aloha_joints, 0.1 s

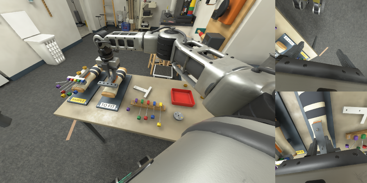R joints 89 20 -94 60 -89 86 83, 570 -132 936, 0 0 -100, -68 -73 0, 25. L joints -30 126 50 123 -57 84 -125, 334 227 1095, 0 0 -100, 0 100 0, 110. Torso joints 413. Base. Head -31 47. Camera 109 -40 1285, 58 -35 -73, -51 -86 0
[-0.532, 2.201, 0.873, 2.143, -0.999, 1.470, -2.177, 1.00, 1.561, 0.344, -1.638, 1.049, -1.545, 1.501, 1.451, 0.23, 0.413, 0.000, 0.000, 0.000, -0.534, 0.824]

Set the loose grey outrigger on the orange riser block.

[-0.531, 2.200, 0.873, 2.144, -0.999, 1.470, -2.177, 1.00, 1.543, 0.341, -1.644, 1.043, -1.553, 1.482, 1.449, 0.11, 0.413, 0.000, 0.000, 0.000, -0.534, 0.824]
